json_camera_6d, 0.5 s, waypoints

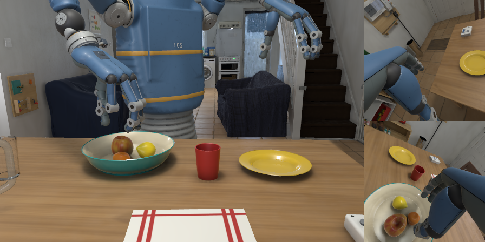R -184 -2 837, 3 97 22, 82 11 -57, 89, tips 26 18 198, 42 132 200, 11 132 199, -19 65 106. L 379 -250 1062, 2 97 24, -64 -18 75, 154, tips 26 17 196, 37 -167 198, 7 -168 200, -22 -169 194. Camera 1086, -2 -97 -24
{"right": {"position": [-0.184, -0.002, 0.837], "rotation": [0.578, -0.198, 0.791, 0.815, 0.108, -0.569], "gripper": 0.089, "thumb": [0.026, 0.018, 0.198], "index": [0.042, 0.132, 0.200], "middle": [0.011, 0.132, 0.199], "ring": [-0.019, 0.065, 0.106]}, "left": {"position": [0.379, -0.250, 1.062], "rotation": [-0.770, 0.167, -0.615, -0.637, -0.175, 0.750], "gripper": 0.154, "thumb": [0.026, 0.017, 0.196], "index": [0.037, -0.167, 0.198], "middle": [0.007, -0.168, 0.200], "ring": [-0.022, -0.169, 0.194]}}

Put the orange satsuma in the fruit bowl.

{"right": {"position": [-0.195, -0.073, 0.867], "rotation": [0.578, -0.204, 0.790, 0.816, 0.118, -0.566], "gripper": 0.089, "thumb": [0.026, 0.017, 0.198], "index": [0.042, 0.133, 0.200], "middle": [0.011, 0.132, 0.199], "ring": [-0.019, 0.065, 0.106]}, "left": {"position": [0.379, -0.250, 1.062], "rotation": [-0.770, 0.168, -0.616, -0.638, -0.172, 0.751], "gripper": 0.154, "thumb": [0.026, 0.017, 0.196], "index": [0.037, -0.167, 0.198], "middle": [0.007, -0.168, 0.200], "ring": [-0.022, -0.169, 0.194]}}
